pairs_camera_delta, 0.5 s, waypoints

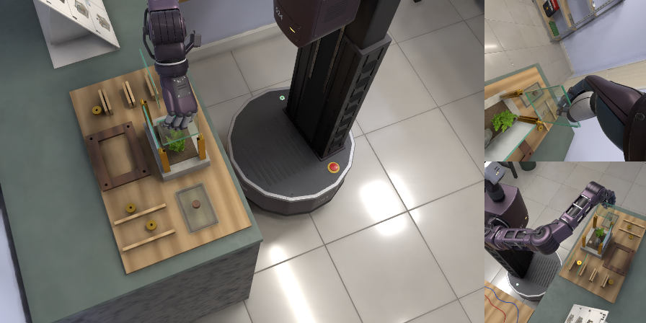R -137 -87 1066, -34 51 79, 55 79 -27, 0, tips 13 34 104, 18 46 105, 3 44 105, -11 41 103, -23 42 92. Base. Camera 2066, 2 -42 -91

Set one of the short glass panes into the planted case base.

position x=-2 y=+8 z=+18 rotation rx=-1.0 ry=-0.8 rz=-1.1 thumb thumb_x=-1 thumb_y=+9 thumb_z=-3 index index_x=-1 index_y=-7 index_z=-3 middle middle_x=+0 middle_y=-1 middle_z=+0 ring ring_x=+0 ring_y=-1 ring_z=-1 little little_x=+0 little_y=+0 little_z=+0
